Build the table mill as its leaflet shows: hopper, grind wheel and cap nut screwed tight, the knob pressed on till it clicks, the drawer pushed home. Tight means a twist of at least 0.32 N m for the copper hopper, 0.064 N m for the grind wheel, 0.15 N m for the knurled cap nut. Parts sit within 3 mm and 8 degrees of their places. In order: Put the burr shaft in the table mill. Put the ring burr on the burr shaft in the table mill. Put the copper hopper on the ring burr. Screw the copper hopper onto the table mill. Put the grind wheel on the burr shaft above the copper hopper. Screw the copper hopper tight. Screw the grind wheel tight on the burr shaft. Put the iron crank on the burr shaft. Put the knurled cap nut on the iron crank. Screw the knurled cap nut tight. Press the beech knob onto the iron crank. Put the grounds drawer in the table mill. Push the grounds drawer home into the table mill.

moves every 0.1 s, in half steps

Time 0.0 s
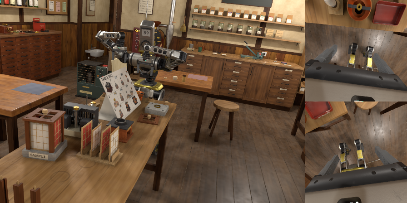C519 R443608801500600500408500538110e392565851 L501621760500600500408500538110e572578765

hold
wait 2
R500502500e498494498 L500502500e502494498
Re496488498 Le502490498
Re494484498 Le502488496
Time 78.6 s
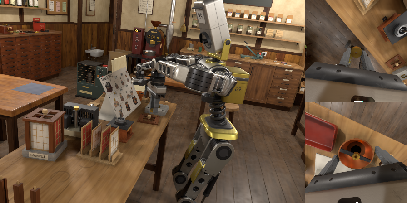C519 R493655728500600500594500535110e552575696 L518608524500600500464500593032e551549460

R500498500500500500493
hold
hold
R500500500500500500493
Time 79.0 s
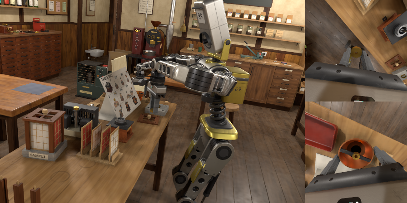C519 R493655728500600500594500535096e553575696 L518608524500600500464500593032e551549460

hold
R500500500500500500493
hold
R500500500500500500493
R500500500500500500504
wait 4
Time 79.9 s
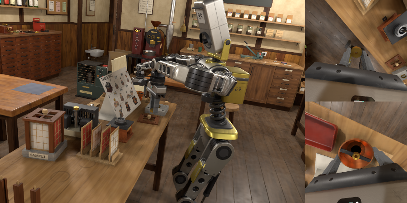C519 R493655728500600500594500535095e553575696 L518608524500600500464500593032e551549460

R500476500500498500500
R502446500500494500500
R506408500500486500500
R516384499500476500500
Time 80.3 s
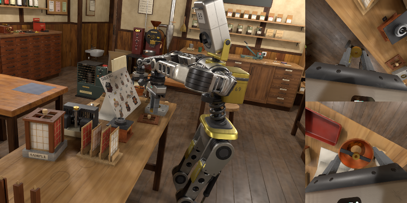C519 R494641728500600500591500542095e557570698 L518608525500600500464500593032e551549460

R530374498500472500500
R541376491500470500500
R546384471500470498500
R542398443500470498500
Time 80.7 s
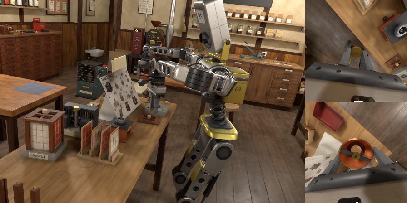C519 R501619725500600501581500558095e570563704 L518608525500600500464500593032e551549460

R522428408500470500500
R500456382498470500500
R485478369498470498500
R477492363498470498500e469486490
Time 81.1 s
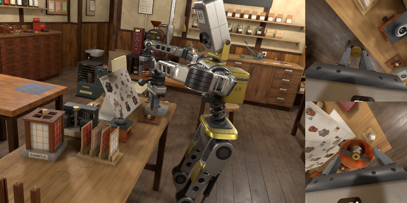C519 R502607699500600501564500577095e575563705 L518608525500600500464500593032e551549460

R473500364498468498500
R471500364498468500500
R471502364500470500500
R471500364500470500500
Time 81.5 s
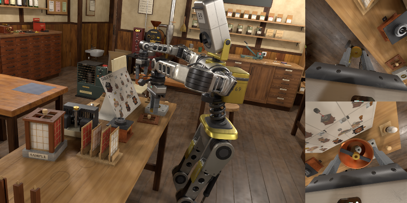C519 R496607671500600501546499589095e563559701 L518608525500600500464500593032e551549460

R473500364498470500500e421480461
R473500366498470500500e421480455
R473498368498470500500e418482445
R473498368498470500500e417484435
